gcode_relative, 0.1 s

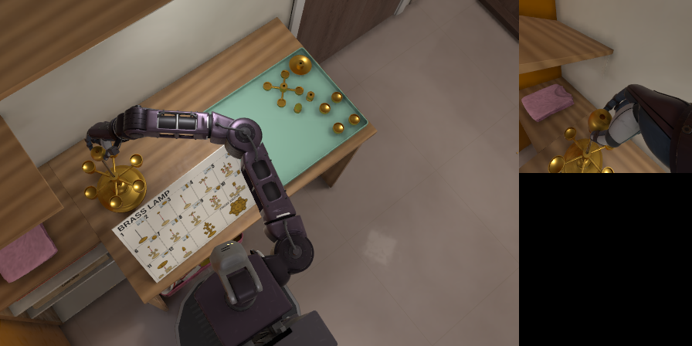R 590 107 344, -18 38 -91, 91 42 0, 23, tips 13 14 105, 13 61 105, 5 38 53, -8 35 47, -19 35 43. Base. Camera -15 79 1688, 23 -22 -95, -54 -84 6

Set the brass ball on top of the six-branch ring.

G91 G1 X-0.9 Y0.2 Z-4.1 A0.0 B0.0 C0.0 S7.2
